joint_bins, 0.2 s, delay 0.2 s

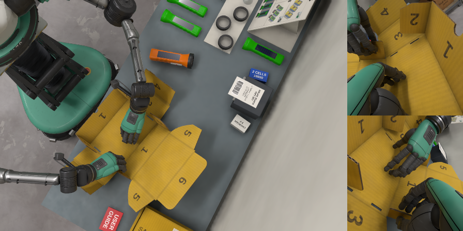R joints 78 38 -63 80 90 -62 -59, 629 -114 67, 31 -3 -95, 8 100 0, 12, tips 15 35 124, 21 60 125, 4 63 125, -12 62 122, -27 64 109. L joints 64 27 -51 81 77 -72 -41, 571 42 16, 3 -1 -100, -21 98 -1, 89, tips 14 4 125, 21 -99 126, 4 -102 124, -12 -101 122, -28 -101 104. Torso joints 189. Base. Camera 814 -7 1339, -11 13 -99, 78 63 0

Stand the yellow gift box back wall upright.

128 128 128 128 128 128 128 0 128 131 127 128 126 128 128 127 128 128 126 128 128 126 128 128 128 128 128 128 128 128 199 128 130 127 128 128 128 128 128 128 128 128 128 128 128 128 128 128 128 128
